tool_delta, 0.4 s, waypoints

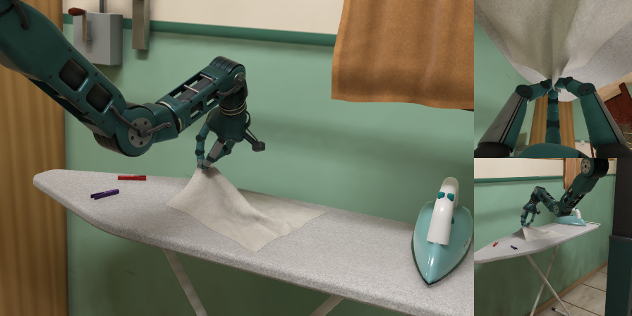R -54 344 1237, -42 86 28, -80 -20 -56, 0, tips 0 -6 153, 10 6 153, -6 3 154. Camera 1321, 2 26 97, 100 -6 0

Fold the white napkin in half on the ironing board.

R478479426504497499541t500529479i466480471m537478465
